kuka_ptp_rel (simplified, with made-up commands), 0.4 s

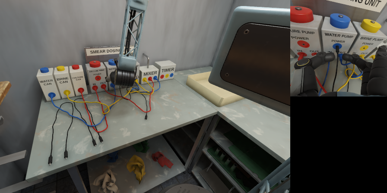R joints 5 79 14 104 27 -73 70, 811 -35 932, 82 -38 -42, -36 -92 13, 19, tips 0 -22 157, 30 120 161, 0 20 160, -30 122 159. Torso joints 802. Camera 119 391 1332, 59 -58 -56, -67 -74 7

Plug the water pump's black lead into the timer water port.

PTP_REL {A1 1.02, A2 -3.15, A3 9.23, A4 -2.45, A5 28.30, A6 5.71, A7 -8.50}
GRIP(17.7)
SET_index({index_x 0.0, index_y -1.1, index_z 1.0})
